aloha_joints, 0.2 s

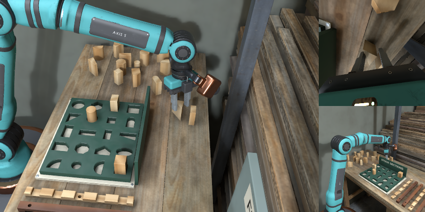R joints 0 10 94 -6 72 60, 773 -18 49, 6 -10 -99, 85 53 0, 40. Camera 695 -863 791, 0 75 -67, 100 3 4
[-0.006, 0.181, 1.640, -0.105, 1.254, 1.044, 0.36]

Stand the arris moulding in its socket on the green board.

[-0.007, 0.182, 1.640, -0.105, 1.255, 1.045, 0.00]
